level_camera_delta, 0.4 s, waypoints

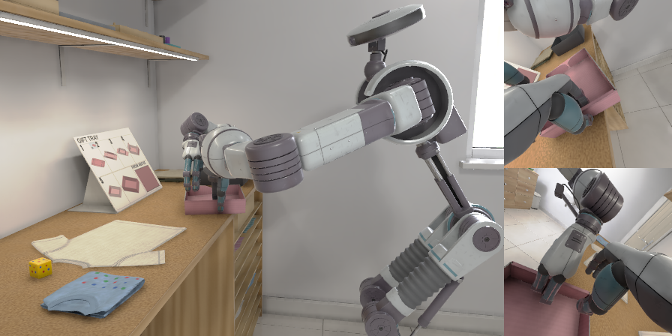R -199 328 1507, 0 98 -21, -3 -21 -98, 63, tips 22 16 153, 30 99 155, 6 99 155. L -110 402 1494, 1 100 -7, 12 -7 -99, 4, tips 22 -55 150, 29 -79 154, 7 -80 153. Base. Camera 428, 0 17 98, 100 0 0

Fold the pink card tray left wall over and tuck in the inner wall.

R497496579491507500499t500501500i500500500m500500500 L500498500499500500496t502483493i500511497m499504499 B500500500
